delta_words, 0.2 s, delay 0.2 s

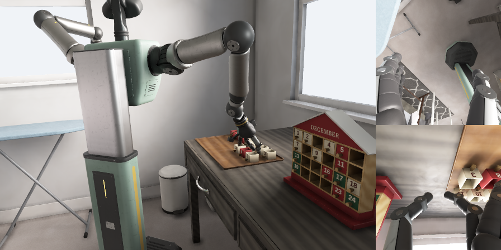R 294 417 1149, 44 88 17, -37 1 93, 20, tips 0 -20 145, 23 100 131, 0 18 147, -23 103 129. L -558 106 1669, 0 100 0, 91 0 -41, 126, tips 0 76 145, 23 -74 147, 0 -74 147, -23 -74 147. Base. Camera 1303, -1 24 97, 100 5 0

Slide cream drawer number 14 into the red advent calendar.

R left 25 down 5 away 92 tipnear 2 cw 3 tipleft 5 close 1t500500500i500503497m500500500r500500500 L right 0 B500500500
